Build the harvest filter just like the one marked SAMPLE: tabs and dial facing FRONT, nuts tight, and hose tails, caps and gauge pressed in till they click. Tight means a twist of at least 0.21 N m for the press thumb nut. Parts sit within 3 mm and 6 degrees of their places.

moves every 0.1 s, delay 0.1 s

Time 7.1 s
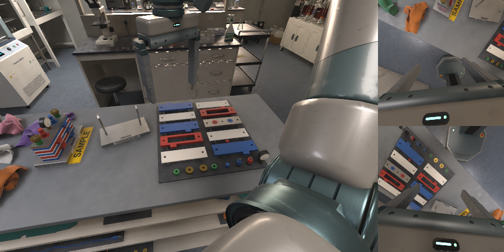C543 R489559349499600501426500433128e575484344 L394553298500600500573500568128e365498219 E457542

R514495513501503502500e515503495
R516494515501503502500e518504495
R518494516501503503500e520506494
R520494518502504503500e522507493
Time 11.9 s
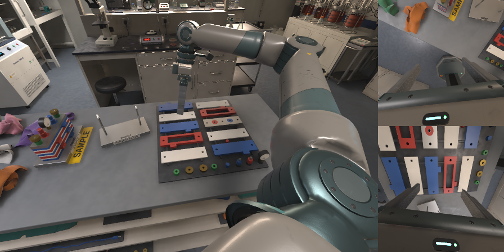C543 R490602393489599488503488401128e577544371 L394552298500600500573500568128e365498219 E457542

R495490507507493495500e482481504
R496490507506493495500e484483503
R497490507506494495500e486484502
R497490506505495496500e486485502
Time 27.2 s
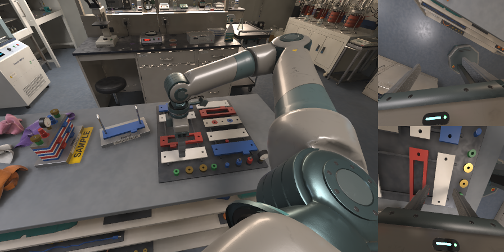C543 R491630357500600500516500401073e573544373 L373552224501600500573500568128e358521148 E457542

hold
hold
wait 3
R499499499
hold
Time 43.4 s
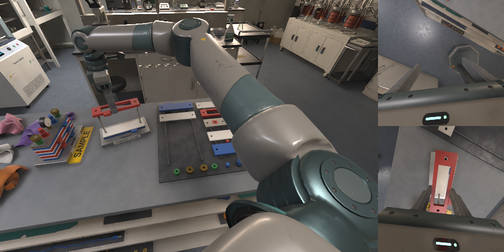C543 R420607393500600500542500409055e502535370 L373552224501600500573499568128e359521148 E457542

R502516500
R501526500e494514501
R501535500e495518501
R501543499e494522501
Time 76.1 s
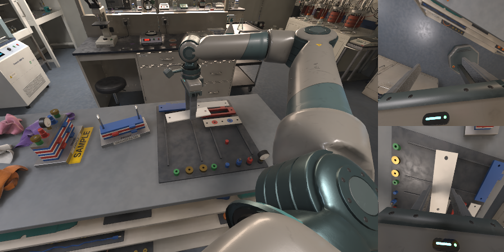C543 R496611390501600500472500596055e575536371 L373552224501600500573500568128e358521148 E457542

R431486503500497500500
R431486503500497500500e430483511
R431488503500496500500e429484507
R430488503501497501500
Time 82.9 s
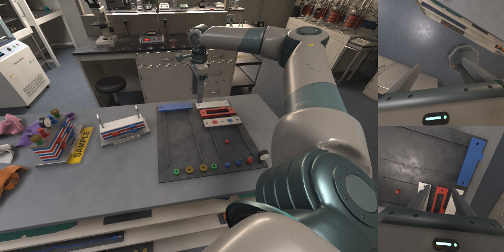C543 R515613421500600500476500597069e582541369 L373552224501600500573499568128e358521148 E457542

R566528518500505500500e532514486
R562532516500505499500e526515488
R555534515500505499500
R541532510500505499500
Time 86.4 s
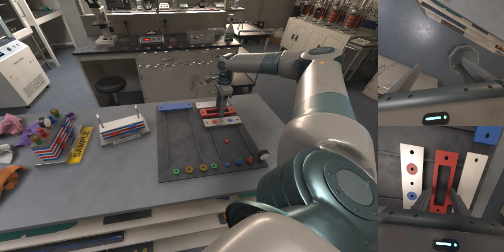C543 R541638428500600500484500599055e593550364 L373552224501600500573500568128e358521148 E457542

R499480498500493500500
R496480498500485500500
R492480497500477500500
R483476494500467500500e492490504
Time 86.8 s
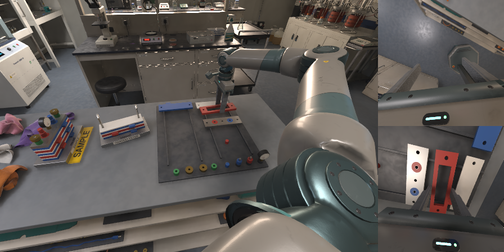C543 R540632428500600500472500596055e594549364 L373552224501600500573500568128e358521148 E457542

R474472491500459500500
R461468487500453500500
R452467484500451500500
R443469481500451500500
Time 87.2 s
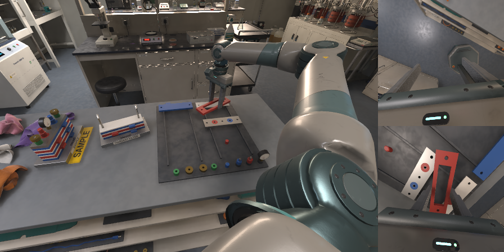C543 R530623425500600500430500572055e590545365 L373552224501600500573500568128e358521148 E457542

R437471480500453500500
R434474479500455500500e459481516
R433476478500457500500
R432478478500459500500
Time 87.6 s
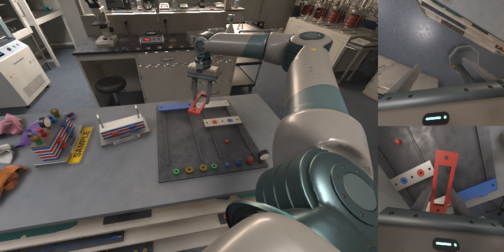C543 R509615419500600500404500528055e579540370 L373552224501600500573500568128e358521148 E457542

R432480478500461500500
R431482478500462500500
R431483478500462500500e445486511
R431484478500462500500e442487509
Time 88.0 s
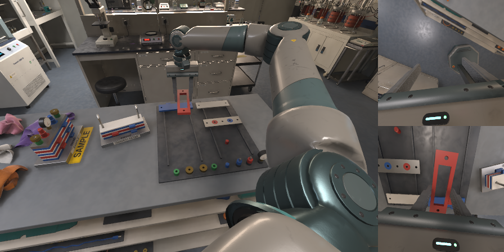C543 R487609413501600500401501485055e563536374 L373552224501600500573500568128e358521148 E457542

R431485478500462501500e441488507
R430487477499462501500e438492505
R430488477500462501500e437494503
R430489477500461500500e435496500
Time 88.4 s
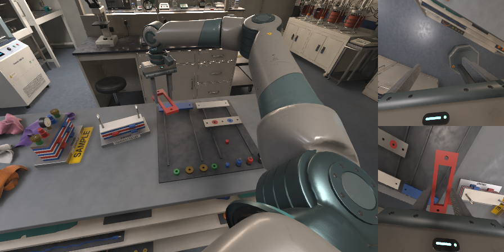C543 R465605406500600500417500445055e544532376 L373552224501600500573500568128e359521148 E457542

R430490478500460500500e434495496
R430492478500457500500
R431493478500454501500
R434495479500452501500
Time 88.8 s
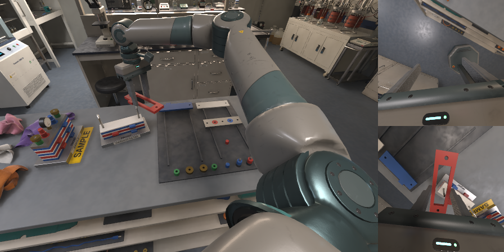C543 R442603399501600500451500413055e523531375 L373552224501600500573500568128e359521148 E457542

R439498480500450501500
R448501483500450501500e446506486
R458504486501451501500
R471505490501456501500
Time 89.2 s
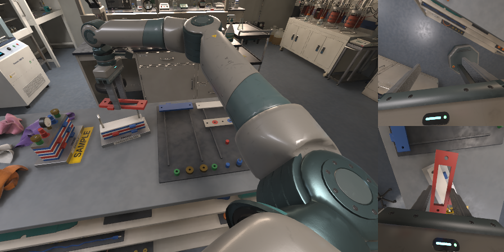C543 R424603394501600499504499400055e506533371 L373552224501600500573500568128e359521148 E457542

R482506494501463501500
R491505497500473501500
R496504499500481500500
hold
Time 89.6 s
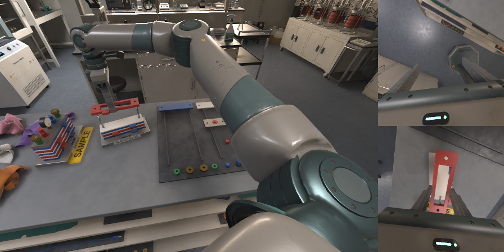C543 R419605392500600500538500408055e501536370 L373552224501600500573499568128e359521148 E457542

R501500499500495500500
hold
hold
hold
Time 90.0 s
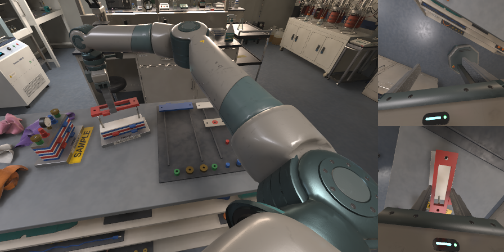C543 R419606392500600500542500409055e501536370 L373552224501600500573499568128e359521148 E457542

hold
hold
R503499500
hold
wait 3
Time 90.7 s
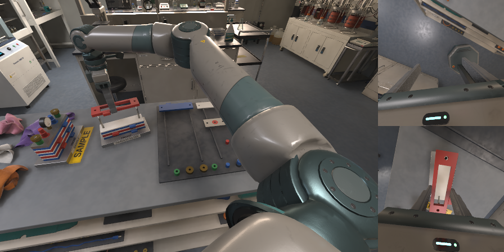C543 R419606392500600500542500409055e502536370 L373552224501600500573499568128e359521148 E457542

R503500500
R503502500
R503505500
R502508500
R502512499
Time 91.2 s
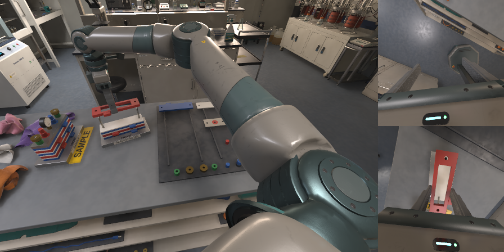C543 R419607392500600500542500409055e502537370 L373552224501600500573499568128e359521148 E457542

R502517499
R502527499e497514501
R502535500e496517501
R502539500
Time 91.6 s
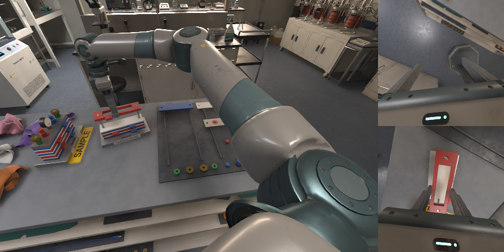C543 R419615392500600500542500409055e502541371 L373552224501600500573499568128e359521148 E457542

R501536500
R501527500
R501519500
R502510500
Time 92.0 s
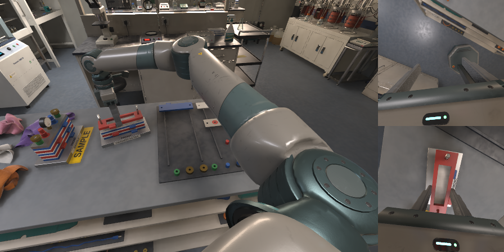C543 R419625392500600500542500409055e501546371 L373552224501600500573499568128e359521148 E457542

hold
hold
hold
hold
R501499499500499500510
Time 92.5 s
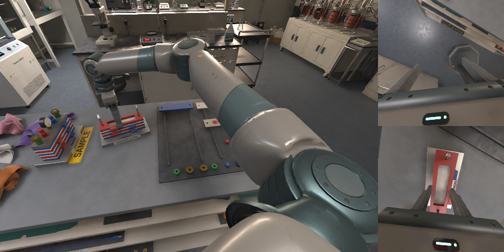C543 R419627393500600500542500409055e502547372 L373552224501600500573499568128e359521148 E457542

R501499499500499500509
hold
hold
R502495500500500500509
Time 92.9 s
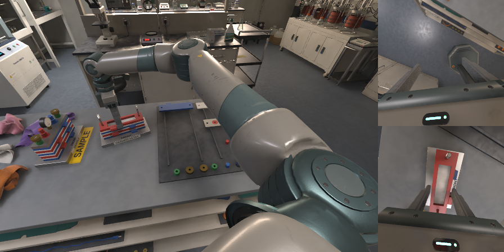C543 R419627392500600500543500410064e501547372 L373552224501600500573499568128e359521148 E457542

R502487500
R505474501500501500500
R509459504500503500500e506480500
R520451509500504500500e516473502
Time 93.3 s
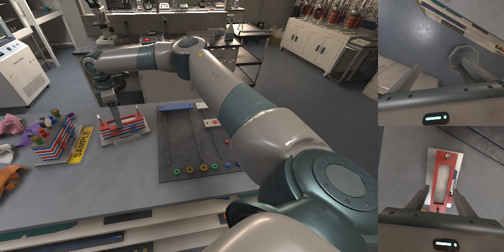C543 R420622393500600500543500410073e503544372 L373552224501600500573499568128e359521148 E457542

R533449516500505500500
R547457521500505500500
R557465527500505500500
R563476530500505500500
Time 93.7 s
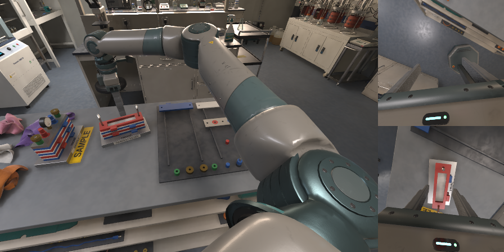C543 R430607398500600500538500407073e515536374 L373552224501600500573499568128e359521148 E457542

R565484531500504500500e552494509
R567491532500504500500e553497507
R567495531500504500500e552499505
R567500531500504500500e549504504
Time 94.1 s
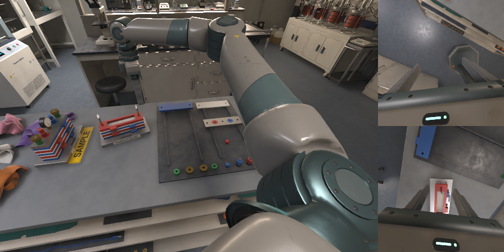C543 R450602408500600501533501406073e533534377 L373552224501600500573499568128e359521148 E457542

R567503532e548507502
R567506532499503499500e543510501
R567508532499503499500e542510499
R566511531500504499500e539509498
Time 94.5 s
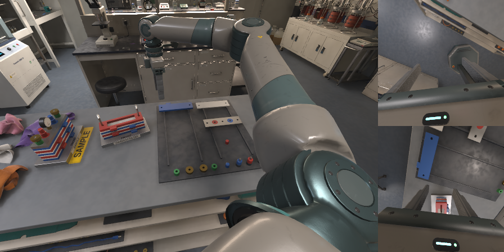C543 R471603418500600500530500405073e548537377 L373552224501600500573499568128e359521148 E457542

R566513531500504500500
R565515530501504500500
R565516530500504500500
R564519530
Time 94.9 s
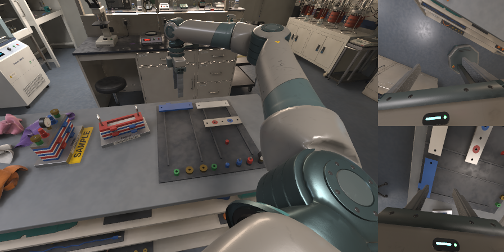C543 R492608428500600500526500403073e562540376 L373552224501600500573499568128e358521148 E457542

R563521530500503500500
R562525530501504500500e522511496
R561527529501505500500
R558531527501505499500
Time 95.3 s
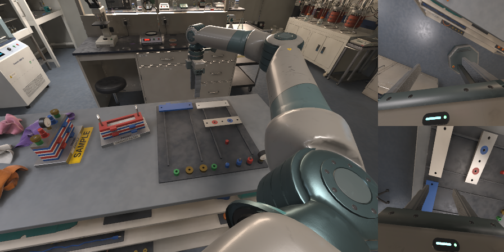C543 R512615438499600500522500402073e570545374 L373552224501600500573499568128e358521148 E457542

R553534524501505499500
R543534519501505499500
R529530513501504500500
R516521507501503500500
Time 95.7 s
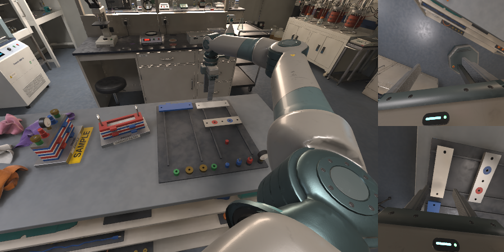C543 R528626445500600500517500401073e573550373 L373552224501600500573500568128e358521148 E457542

R507511503
R503504500
R501500499
hold
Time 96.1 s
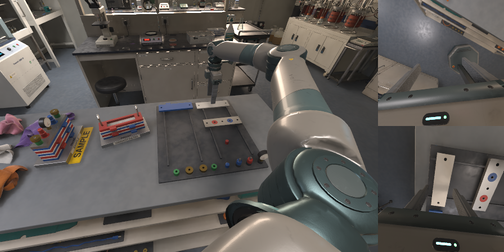C543 R531630447500600500515500401073e573551373 L373552224501600500573500568128e358521148 E457542

hold
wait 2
R499498498
R498498498
hold
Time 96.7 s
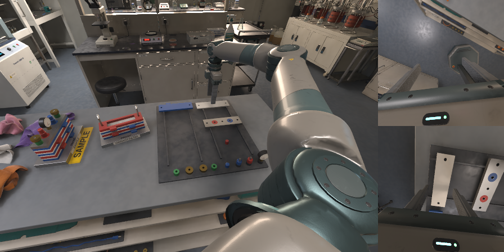C543 R531630447500600500515500401073e573551373 L373552224501600500573500568128e358521148 E457542

hold
hold
hold
R501505499
R501511499500501500500
